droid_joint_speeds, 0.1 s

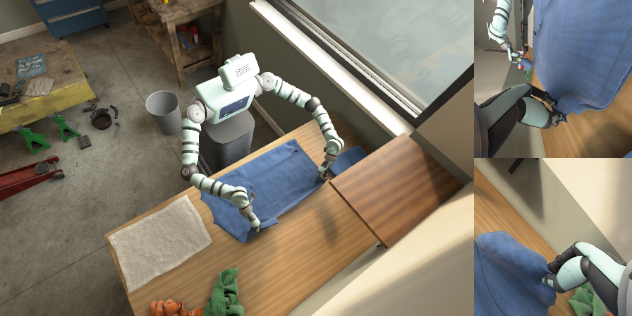R joints 67 48 -39 78 47 -63 60, 743 -246 91, 36 -1 -93, 93 0 36, 0, tips 13 28 104, 18 40 105, 4 37 105. L joints 69 55 -47 65 -91 57 71, 706 248 49, 60 0 -80, -1 100 0, 0, tips 17 -38 103, 19 -51 104, 4 -32 102. Torso joints 167. Base. Camera 918 -511 1342, -40 28 -88, 53 85 3

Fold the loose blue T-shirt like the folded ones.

[-0.15, 0.20, 0.10, 0.54, 0.17, -0.39, 0.28, 1.00, 0.000, 0.000, 0.000, 0.000, 0.000, 0.000, 0.000, 0.000, 0.000, -0.13, 0.19, 0.03, 0.42, -0.09, -0.17, 0.27, 1.00, 0.000, 0.000, 0.000, 0.000, 0.000, 0.000, 0.000, 0.000, 0.000, 0.000, 0.000, 0.000, 0.00]
